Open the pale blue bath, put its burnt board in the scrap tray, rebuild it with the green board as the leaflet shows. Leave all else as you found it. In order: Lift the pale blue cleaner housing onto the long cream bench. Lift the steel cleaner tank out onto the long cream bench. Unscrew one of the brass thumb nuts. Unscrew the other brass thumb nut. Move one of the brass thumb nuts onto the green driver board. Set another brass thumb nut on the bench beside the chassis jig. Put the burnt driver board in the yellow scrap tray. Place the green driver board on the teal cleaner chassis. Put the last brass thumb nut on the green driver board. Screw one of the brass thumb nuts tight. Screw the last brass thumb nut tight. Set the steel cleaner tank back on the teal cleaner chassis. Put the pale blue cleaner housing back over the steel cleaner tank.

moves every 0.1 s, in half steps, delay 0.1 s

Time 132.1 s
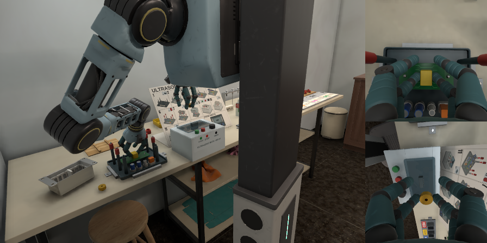C519 R500560486500600500447500585040t518472631i519528631m481519633r481481633e570514516 L441600462470587539581501559023t518520631i519480631m481483633r481517633e438539368

hold
hold
hold
Lm500493500r500507500
hold
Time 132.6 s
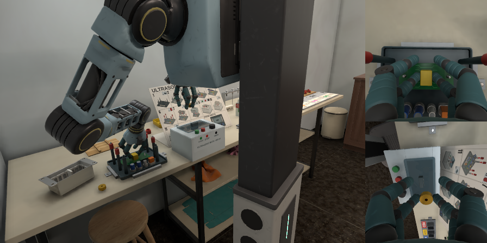C519 R501560486500600500447500585040t518472631i519528631m481519633r481481633e570514516 L441601462470587539581501559023t518520631i519480631m481483633r481517633e438539368

Lm500494499r500506499
Lm500494499r500506499
Lm500495499r500506499
Lm500495499r500505499
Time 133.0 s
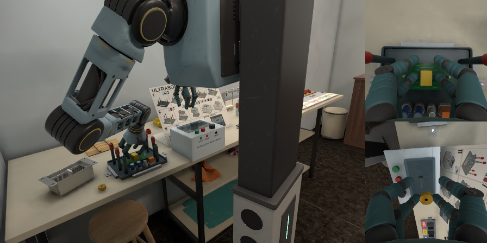C519 R500560486500600500447500585040t518472631i519528631m481519633r481481633e570514516 L441601462470587539581501559023t518520631i519480631m481476633r481524633e438539368

Lr500503499
Lm500498499
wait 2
L500482497
L500464497e486490501
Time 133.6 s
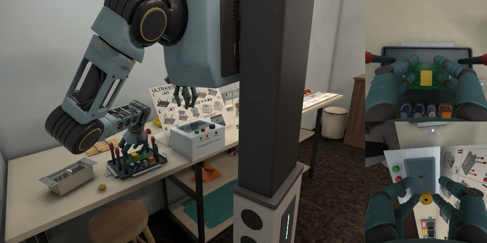C519 R501560486500600500447500585040t518472631i519528631m481519633r481481633e570514516 L441601462470587539581501559023t518520631i519480631m481472631r481528632e438539368

L500434497e480484501
L500410497e475478501
L497390492e470474497
L487382482499508499500e463464487
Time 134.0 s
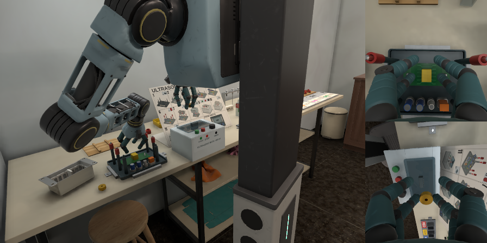C519 R500560486500600500447500585040t518472631i519528631m481519633r481481633e570514516 L441592462470587539581501559023t518520631i519480631m481472631r481528632e435537368

L469400460490532493500
L449424440481560491500
L433448419474582490500
L424462408471592490500
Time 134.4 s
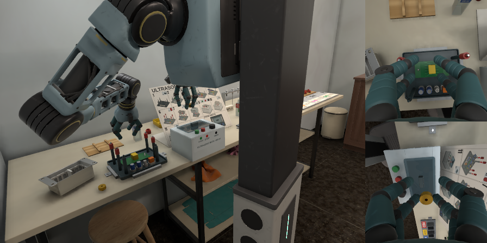C519 R501560486500600500447500585040t518472631i519528631m481519633r481481633e570514516 L436575456480590538590502543023t518520631i519480631m481472631r481528632e425526359

L420468401469596493500
L420470401467598497500
L418470403469598501500
L418470403469598504500
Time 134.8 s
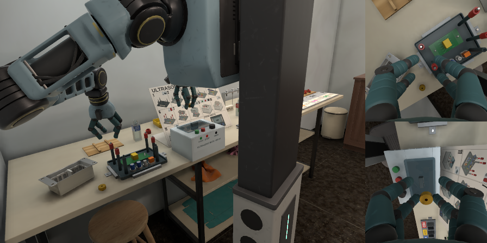C519 R500560485500600500447500585040t518472631i519528631m481519633r481481633e570514516 L424570440501596526600502491023t518520631i519481631m481472631r481528631e420513349

L420472401469596510500
L421472403471596514500
L427474405474592517500
L434478415477582517500
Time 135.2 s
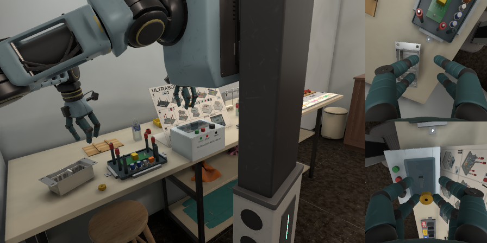C519 R500560485500600500447500585040t518472631i519528631m481519633r481481633e570514516 L411566425504600509581502441023t518520631i519481631m481472631r481528631e419505343

L455484440484558512500
hold
L491496486
hold
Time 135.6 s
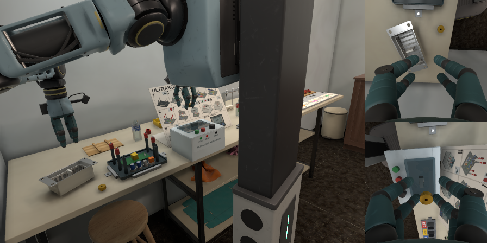C519 R500560485500600500447500585040t518472631i519528631m481519633r481481633e570514516 L404564416500600500559500420023t518520631i519481631m481472631r481528631e419502341

hold
hold
R473508486
R442516471500498500500
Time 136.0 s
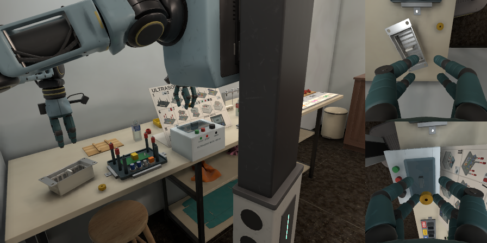C519 R500560485500600500447500585040t518472631i519528631m481519633r481481633e569514515 L403564415500600500558500419023t518520631i519481631m481472631r481528631e419502341

R409526457500496500500
R390530451
R382532445501496501500
R379532443501494501500
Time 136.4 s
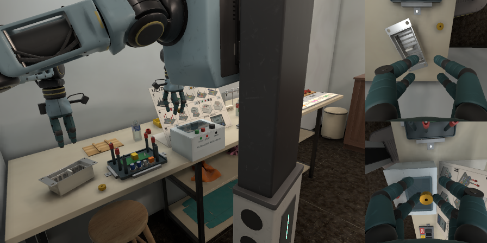C519 R486564479501600500445501584040t518472631i519528631m481519633r481481633e556520513 L403564415499600499558500419023t518520631i519481631m481472631r481528631e419502341

R379532443
R379532443500494503500
R380536444
R383540447500494503500
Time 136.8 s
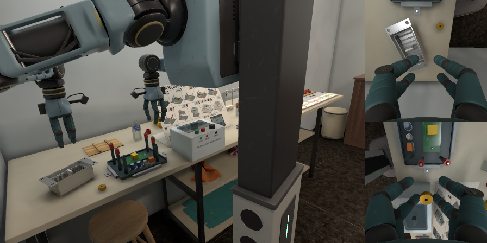C519 R466570471501600500443501582040t518472631i519529631m481519633r481481633e536524505 L403564415499600499558500419023t518520631i519481631m481472631r481528632e419502341

R403564454e418500438
R429588468
R461610480
R483618492
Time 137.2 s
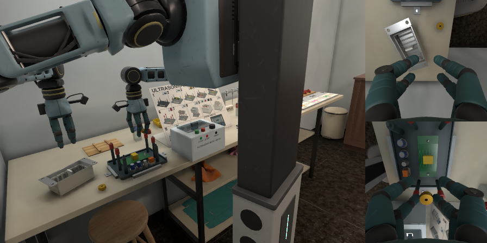C519 R450581464502600500441501581040t518472631i519529631m481519633r481481633e521525495 L403564415500600500558500419023t518520631i519481631m481472631r481528632e419502341

R497608497
R503588500
R504556501
hold
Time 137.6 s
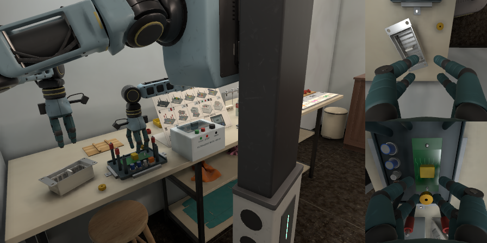C519 R449597463501600500441501581040t518472631i519528631m481519633r481481633e520529488 L403564415500600500558500419023t518520631i519481631m481472631r481528631e419502341

hold
hold
hold
hold
R503500503
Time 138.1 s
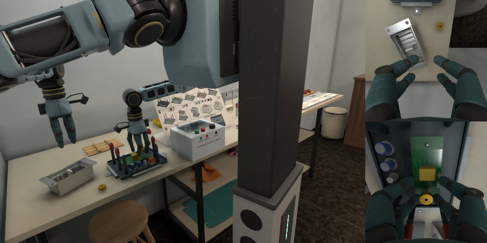C519 R449600463500600500441500581040t518472631i519529631m481519633r481481633e520530488 L403564415500600500558500419023t518520631i519481631m481472631r481528631e419502341

R502500504
R502504504
R503508503
R504512501
R503512500
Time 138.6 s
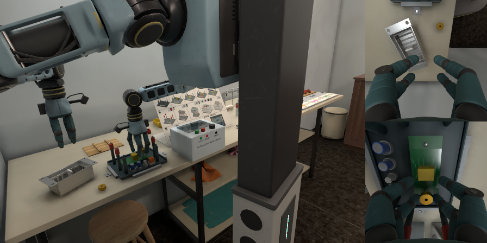C519 R449601464500600500441500581040t518472631i519528631m481519633r481481633e520530487 L403564415500600500558500419023t518520631i519481631m481472631r481528632e419502341

R503512500
R503512500
hold
hold
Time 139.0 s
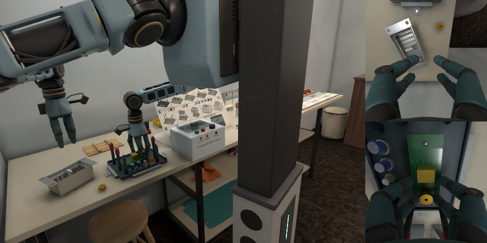C519 R449602464500600500441500581040t518472631i519528631m481519633r481481633e520531487 L403564415500600500558500419023t518520631i519481631m481472631r481528631e419502341

hold
Rm500505500r500495500
Rr500496500
hold
Rm500504499r500497499
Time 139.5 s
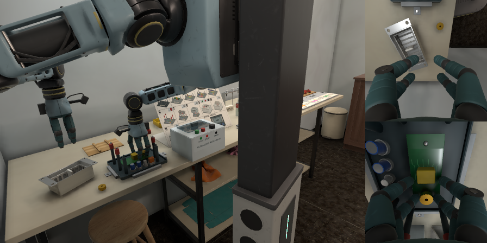C519 R449603464500600500441500581040t518472631i519528631m481522633r481479633e520531486 L403564415500600500558500419023t518520631i519481631m481472631r481528632e419502341

Rm500503499r500497499
Rm500503499r500497499
Rm500503499r500497499
Rm500503499r500497499
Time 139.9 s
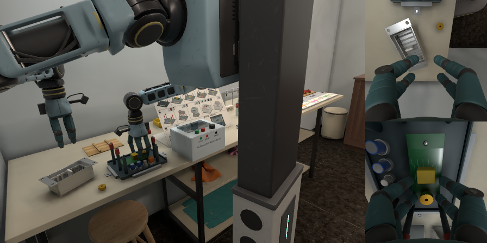C519 R449603464500600500441500581040t518472631i519528631m481526632r481475632e520531486 L403564415500600500558500419023t518520631i519481631m481472631r481528631e419502341

Rr500497499
Rm500501499r500497499
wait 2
R503474500 L527510503
R503444500 L553522505
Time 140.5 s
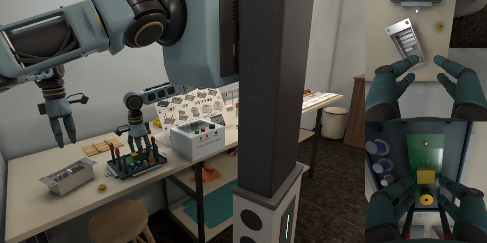C519 R449603464500600500441500581040t518472631i519528631m481528631r481472631e520531486 L403564415500600500558500419023t518520631i519481631m481472631r481528632e419502341

R503408500e498476531 L584536506
R504386501e497468535 L604548508e503520506
R513376507500494500500e502464542 L611566510
R527380514500484500500 L601584509
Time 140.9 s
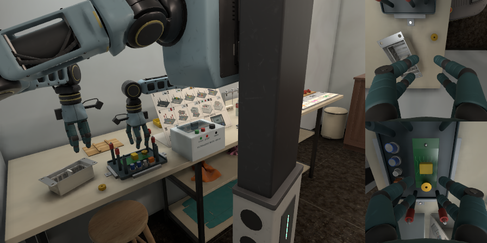C519 R449586464500600500441500581040t518472631i519528631m481528631r481472631e521527492 L418571416499600499558500419023t518520631i519481631m481472631r481528631e420505341

R549406526499456499500 L574604505
R571436538499430499500 L545616504
R588462549500410497500 L523612502
R600476554501400499500 L511594500
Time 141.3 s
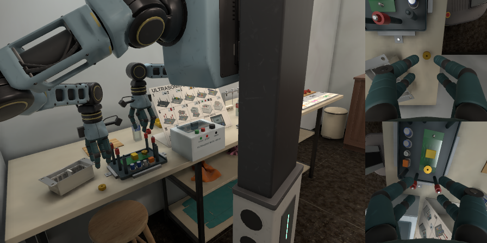C519 R457574468499600500423500564040t518472631i519528631m481528631r481472631e525523499 L427587417500600499558500419023t518520631i519481631m481472631r481528631e421511343

R606482557501396499500 L504562498
R608486556500396497500
R608486556500396497500
R608486556500396497500e604452550
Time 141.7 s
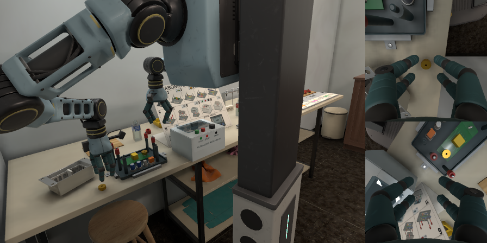C519 R475571478499600500400499505040t518472631i519529631m481528631r481472631e544518512 L427597417500600499558500419023t518520631i519481631m481472631r481528631e423516345

R608486556500396497500e608446542
R608486556500396497500
R608486556500396497500
R608486556499396499500
